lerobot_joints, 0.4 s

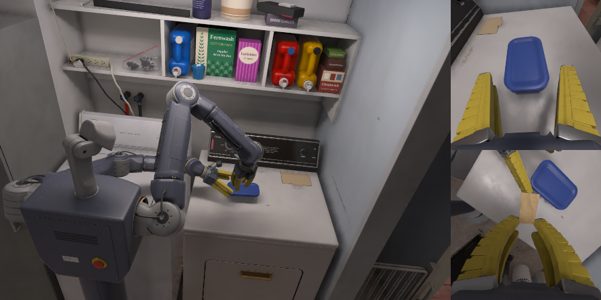R joints 130 -7 120 124 60 71 18, 445 -475 1116, 25 9 -96, 58 -81 8, 26. L joints 73 -15 -93 59 -91 26 -30, 586 -435 990, 10 -88 -47, -99 -11 0, 110. Camera -648 -434 2028, 83 3 -55, 10 -99 8
{"right_j1.pos": 129.8, "right_j2.pos": -6.7, "right_j3.pos": 119.5, "right_j4.pos": 123.9, "right_j5.pos": 59.8, "right_j6.pos": 70.7, "right_j7.pos": 18.2, "right_grip.pos": 23, "left_j1.pos": 73.2, "left_j2.pos": -14.9, "left_j3.pos": -92.7, "left_j4.pos": 58.5, "left_j5.pos": -90.9, "left_j6.pos": 26.1, "left_j7.pos": -29.7, "left_grip.pos": 100}

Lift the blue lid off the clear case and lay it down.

{"right_j1.pos": 132.1, "right_j2.pos": -7.3, "right_j3.pos": 120.6, "right_j4.pos": 124.4, "right_j5.pos": 61.8, "right_j6.pos": 68.7, "right_j7.pos": 11.7, "right_grip.pos": 20, "left_j1.pos": 72.4, "left_j2.pos": -16.7, "left_j3.pos": -91.7, "left_j4.pos": 55.4, "left_j5.pos": -89.5, "left_j6.pos": 26.9, "left_j7.pos": -33.2, "left_grip.pos": 100}
